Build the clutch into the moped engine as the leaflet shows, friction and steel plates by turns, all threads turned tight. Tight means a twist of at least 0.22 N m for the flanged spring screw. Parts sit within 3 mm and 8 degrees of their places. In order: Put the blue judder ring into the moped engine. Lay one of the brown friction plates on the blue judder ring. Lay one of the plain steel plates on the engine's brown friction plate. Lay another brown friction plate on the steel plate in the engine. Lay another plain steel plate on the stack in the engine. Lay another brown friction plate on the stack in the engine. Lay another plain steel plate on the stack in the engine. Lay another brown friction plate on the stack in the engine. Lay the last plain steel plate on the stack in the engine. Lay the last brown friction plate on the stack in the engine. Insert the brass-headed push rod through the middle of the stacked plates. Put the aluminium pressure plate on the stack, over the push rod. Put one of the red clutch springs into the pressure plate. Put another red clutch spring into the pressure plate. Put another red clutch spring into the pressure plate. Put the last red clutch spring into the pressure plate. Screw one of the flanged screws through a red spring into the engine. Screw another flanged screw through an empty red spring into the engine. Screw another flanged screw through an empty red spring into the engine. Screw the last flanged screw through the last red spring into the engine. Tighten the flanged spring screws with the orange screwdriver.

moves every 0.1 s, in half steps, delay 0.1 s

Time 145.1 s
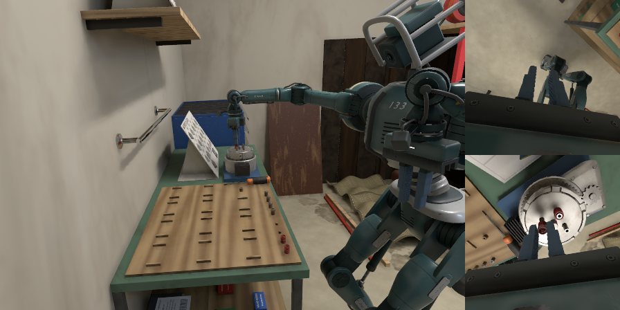C518 R504597595500600500525500597015e579544598 L587571380500600500456500590021e645546345

R498504497
R501504497
R502504499
R501502502
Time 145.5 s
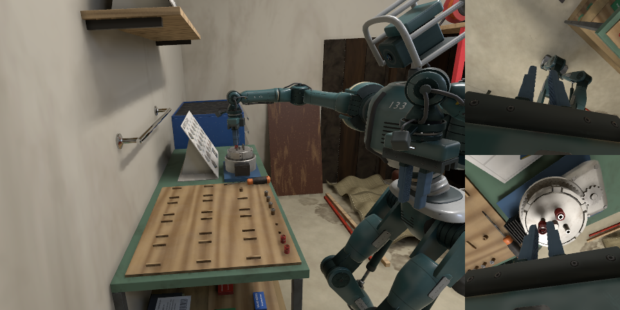C518 R504597594500600500525500597015e579544598 L587571380500600500456500590021e645546345

hold
hold
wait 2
R500504500
R500508500
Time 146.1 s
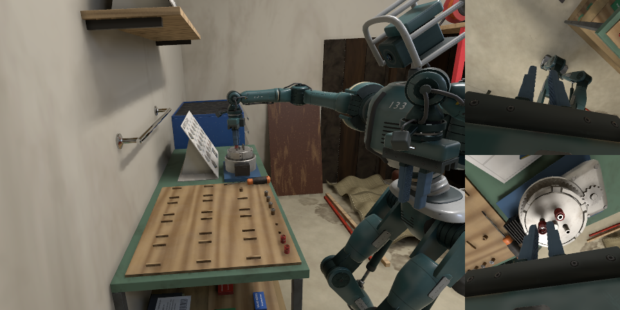C518 R504598595500600500525500597015e579544598 L587571380500600500456500590021e645546345

R500510500
R500510500
R500510500
R500508500
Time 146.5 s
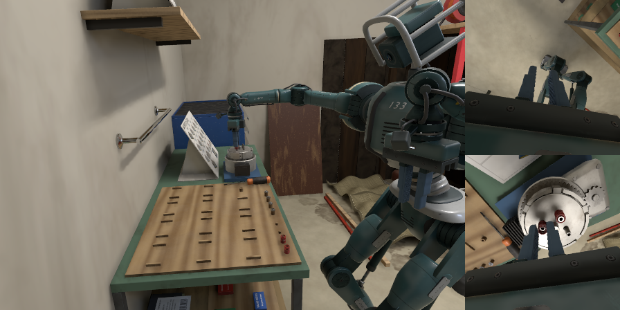C518 R504600595500600500525500597015e579544598 L587571380500600500456500590021e645546345

hold
R500502500
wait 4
R502500499
hold
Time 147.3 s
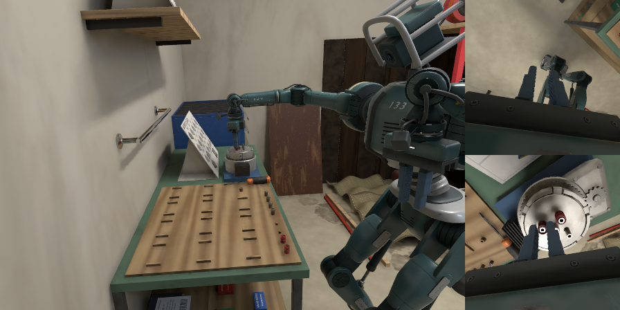C518 R504601595500600500525500597015e579545598 L587571380500600500456500590021e645546345

hold
R500500500500500500510
R500500500500500500507
hold
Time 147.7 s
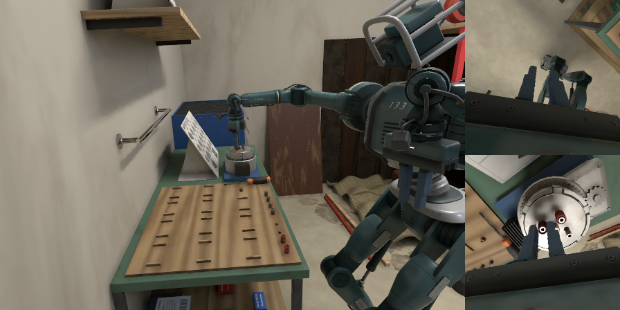C518 R504601594500600500525500597020e579545598 L587571380500600500456500590021e645546345

hold
R501498497
R503480489
R504460476500500500510
R510464444500498500500
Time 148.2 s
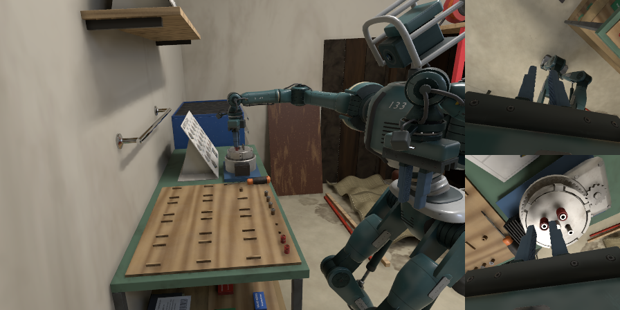C518 R504598593500600500525500597022e579544598 L587571380500600500456500590021e645546345

R519484409500494500500
R523500385500494500500
R527506375500494500500
R527510373500492500500e478494483
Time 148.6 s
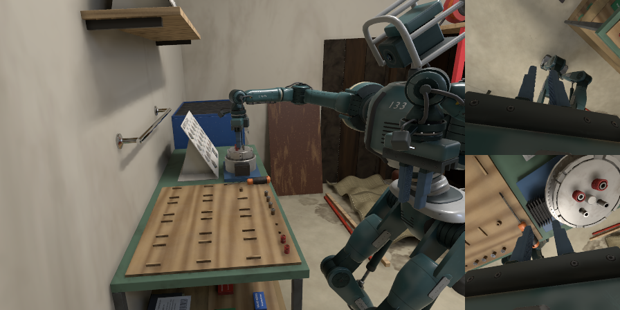C518 R508595573500600500522500598032e580543599 L587571380500600500456500590021e645546345

R527514373500492500500e471488476
R524518372500492500500e465494470
R526520374499492498500e457500461
R526522374499492498500e453502454
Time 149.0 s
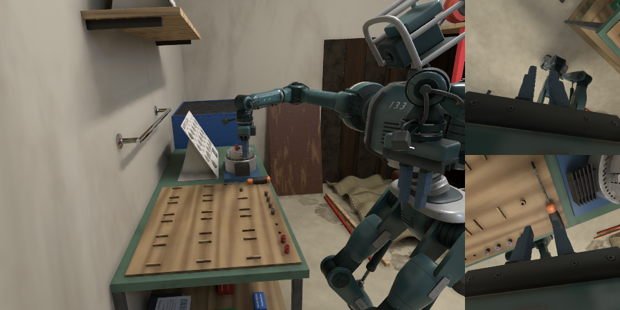C518 R514599542500600501515499599032e571542591 L587571380500600500456500590021e645546345

R526524374500492500500e450500446
R526524374498492501500e451498439
R527524375497492499500
R525522377499494498500
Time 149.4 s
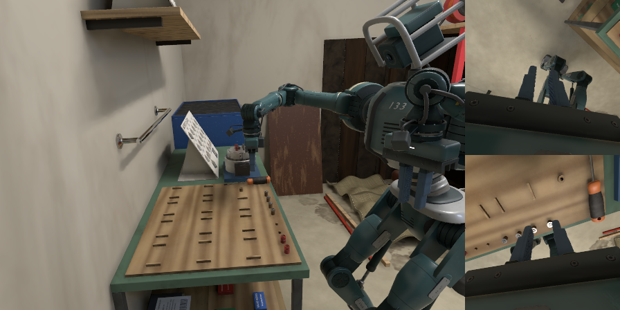C518 R519603518500600501510500600032e563542582 L587571380500600500456500590021e645547345

R524522375500494500500
R524524375500492500500
R526524374498492501500
R526524374498492501500
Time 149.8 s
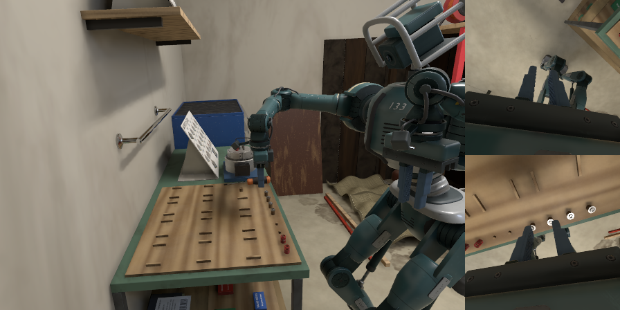C518 R524608492501600501505499600032e553543564 L587571380500600500456500590021e645547345

R526524374498492501500
R524524375500492500500
R525524377500492500500e495512385
R523522385498494501500
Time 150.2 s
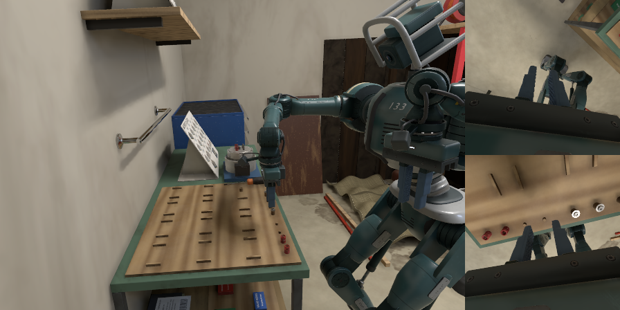C518 R530613464500600501499499600032e547547540 L587571380500600500456500590021e645547345

R521520398498496501500
R515524422
R509526450
R502522477
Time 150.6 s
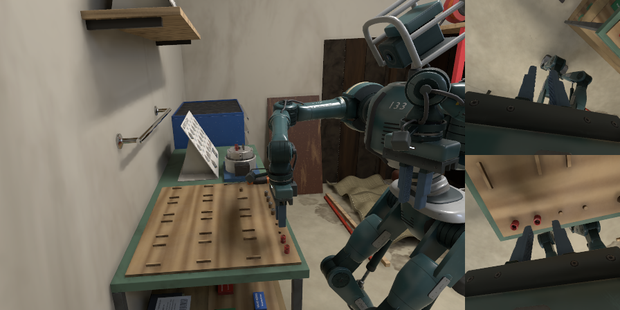C518 R534618445500600501497499600032e549550519 L587571380500600500456500590021e645547345

R500508493
hold
R500500500500498500500
R498500501
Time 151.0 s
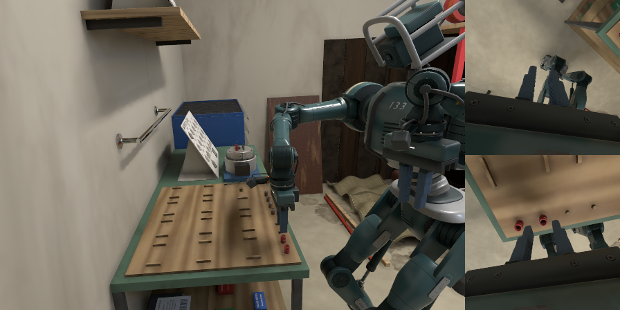C518 R534620443500600500496500600032e550552515 L587571380500600500456500590021e645547345

hold
hold
hold
R503522501
R504540502
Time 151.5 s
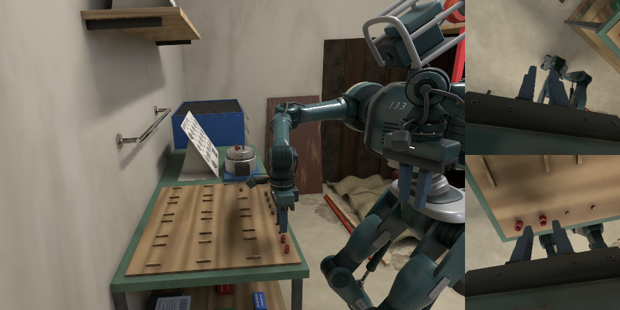C518 R534620443500600500496500600032e550552515 L587571380500600500456500590021e645547345

R504544502
R501532502
R502518499
hold
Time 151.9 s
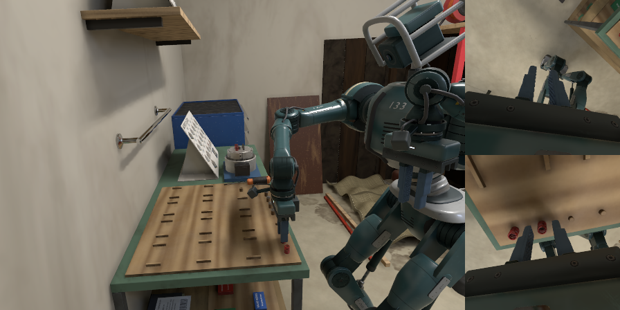C518 R535629443500600501496499600032e550556515 L587571380500600500456500590021e645547345

hold
hold
R500500500500500500478
hold
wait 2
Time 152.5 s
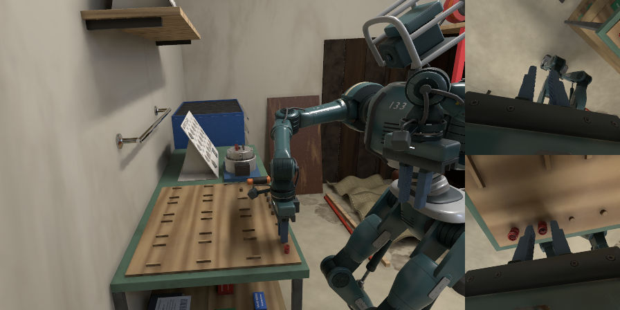C518 R535629443500600500496500600022e550557515 L587571380500600500456500590021e645547345

hold
hold
R498492501500500500494
R498476501500500500504
R499458503
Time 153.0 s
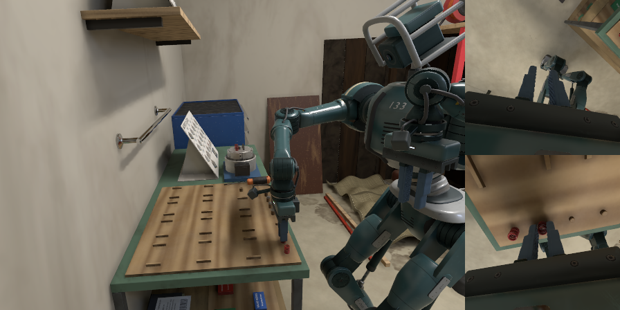C518 R535628443500600501496499600015e550556515 L587571380500600500456500590021e645547345

R499444506
R497432525
R491426557
R486436591500502500500
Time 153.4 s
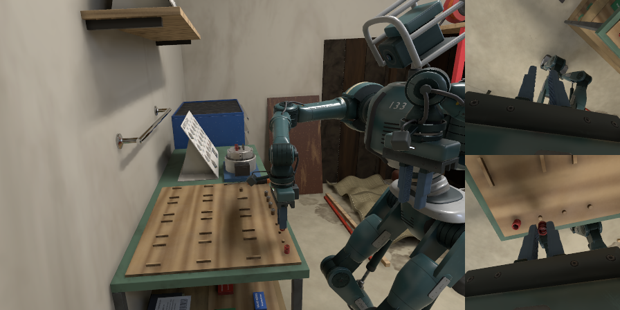C518 R534615447500600500496500600015e548548523 L587571380500600500456500590021e645547345

R483456614500504500500
R482470626500506500500
R480476632501506497500
R480476632501506497500e522484620
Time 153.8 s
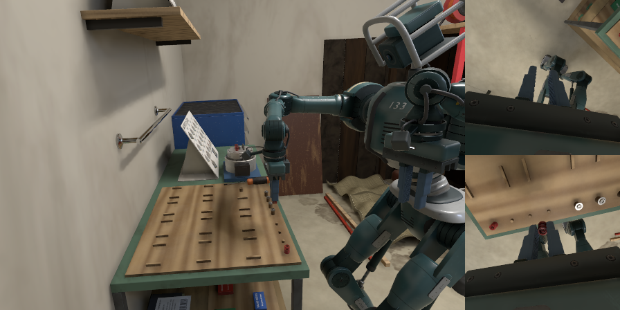C518 R531606468499600500498500600015e548544542 L587571380500600500456500590021e645547345

R480476632502506499500e532480612
R480476632502506499500
R479476630502506499500
R479476630500506500500
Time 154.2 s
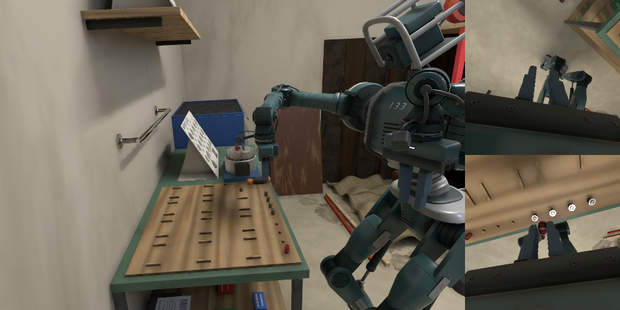C518 R527601496500600500503500600015e554541567 L587571380500600500456500590021e645547345

R481478629500506500500
R481476629502506499500
R481476629502506499500e558498568
R479478630502506499500e558500560
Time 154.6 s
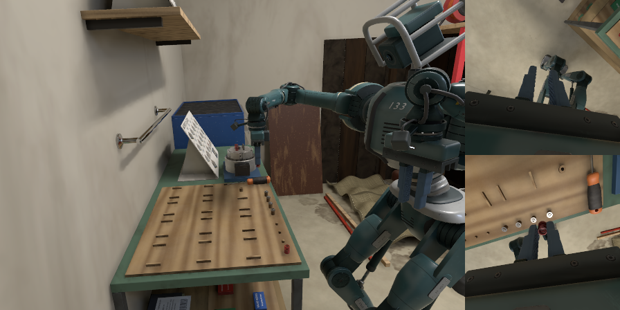C518 R523596524500600499507501600015e566541586 L587571380500600500456500590021e645547345

R479484630501506502500e559500553
R479488630501506502500
R479492630500506500500
R479496633502506499500
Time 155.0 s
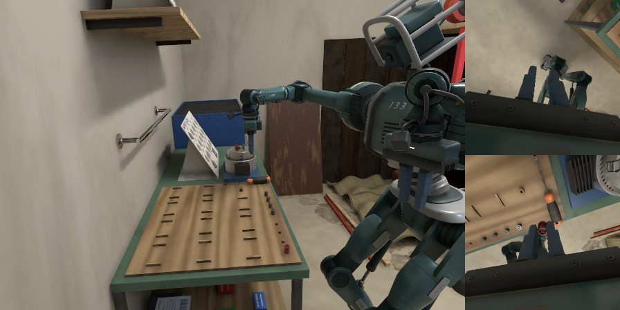C518 R518592552500600499511501599015e579541598 L587571380500600500456500590021e645547345

R479500633502506499500
R481500625
R482500612
R485504589
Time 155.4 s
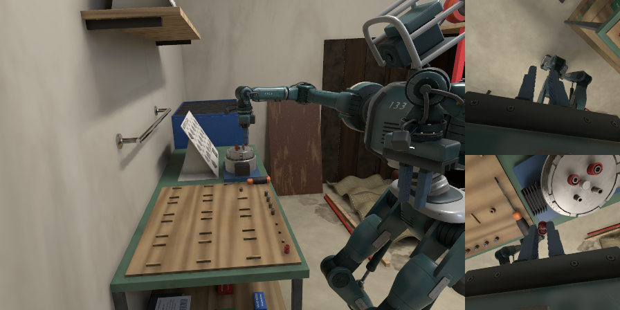C518 R514591583500600499515501599015e587544603 L587571380500600500456500590021e645546345

R489512563
R493514537
hold
R499502503
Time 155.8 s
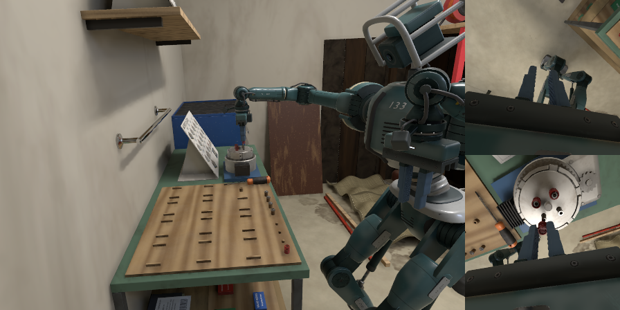C518 R512593595500600500515500599015e587545603 L587571380500600500456500590021e645546345

hold
hold
R500502500
R499506498
R499510498
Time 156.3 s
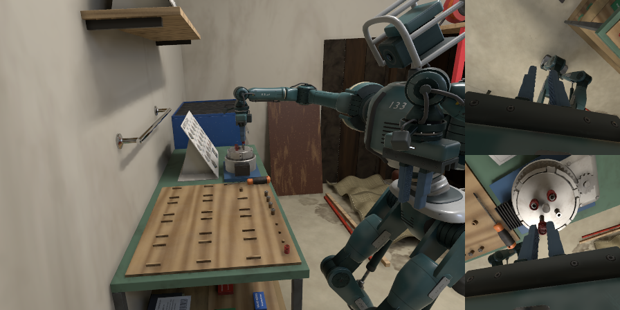C518 R512594595500600500515500599015e587545603 L587571380500600500456500590021e645546345

R500512500
R500512500
R500512500
R500512500
